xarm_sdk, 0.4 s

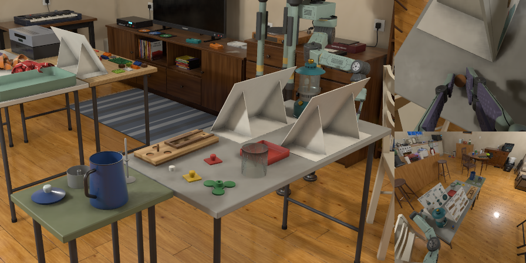R 761 -526 27, 16 -37 -92, -92 -40 0, 23. Base. Camera 1982 -2734 920, -67 65 -37, 70 72 0
arm.set_servo_cartesian([760.6, -526.2, 26.6, -179.9, -23.8, -66.8])
arm.set_gripper_position(161)
base.move(0.0, 0.0, 0.0)

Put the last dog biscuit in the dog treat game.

arm.set_servo_cartesian([764.0, -511.9, 100.4, -179.2, -26.7, -64.1])
arm.set_gripper_position(121)
base.move(0.0, -0.2, 0.0)
